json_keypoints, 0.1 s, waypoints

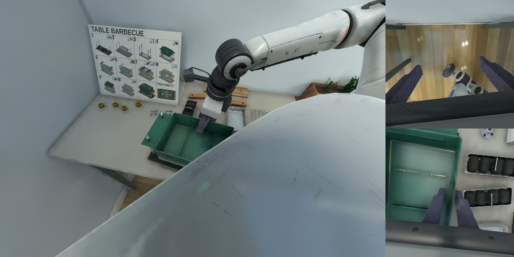R 349 -243 888, 17 12 -98, 59 -81 0, 26. L 300 470 1014, 0 0 -100, 77 -64 0, 128. Base. Head -36 55. Camera 128 -42 1293, 46 -34 -82, -59 -81 0
{"right": {"points": [329.1, -257.7, 1005.5, 335.9, -224.3, 888.2, 362.7, -261.4, 888.1]}, "left": {"points": [300.5, 470.7, 1133.7, 357.1, 422.7, 1013.8, 243.8, 518.0, 1013.6]}, "base": [0.0, 0.0, 0.000], "head": [-0.629, 0.960]}

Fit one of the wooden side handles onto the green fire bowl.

{"right": {"points": [330.1, -258.9, 1015.5, 336.0, -224.3, 898.5, 362.7, -261.4, 897.8]}, "left": {"points": [299.7, 471.1, 1133.6, 357.3, 423.9, 1013.9, 243.0, 517.8, 1013.3]}, "base": [0.0, 0.0, 0.001], "head": [-0.627, 0.959]}
